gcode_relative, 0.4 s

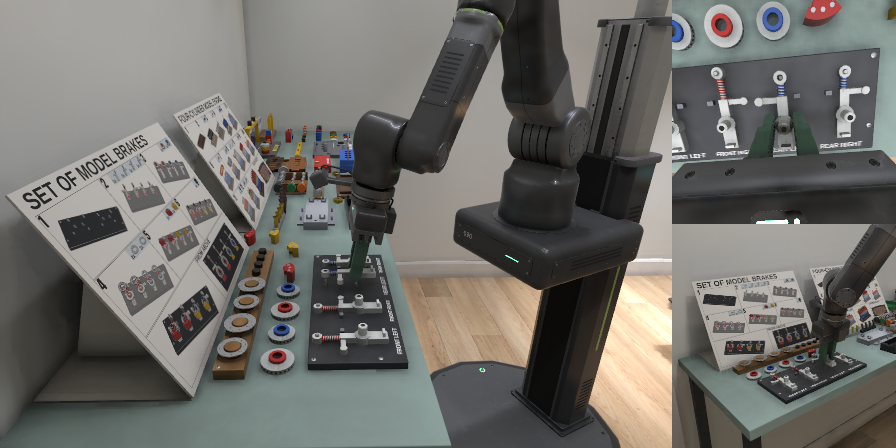R 507 26 48, 16 -8 -98, -42 -91 0, 21. Base. Camera 825 612 405, -40 -83 -38, -90 43 0

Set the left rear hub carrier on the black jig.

G91 G1 X-0.1 Y0.3 Z-8.0 A0.0 B0.0 C0.0 S0.0
